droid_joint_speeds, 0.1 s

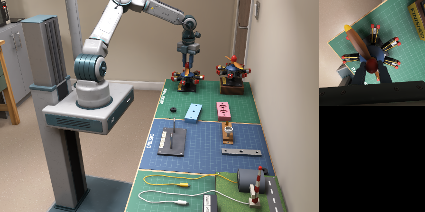R joints -90 50 -61 93 48 66 126, 401 426 935, 0 0 -100, 94 -33 0, 26. Torso joints 499. Base. Camera 693 -1147 1530, -24 85 -47, 96 27 -1

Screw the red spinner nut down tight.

[0.00, 0.00, 0.00, 0.00, -0.01, 0.00, 0.01, 0.61, 0.000, 0.000, 0.000, 0.00]
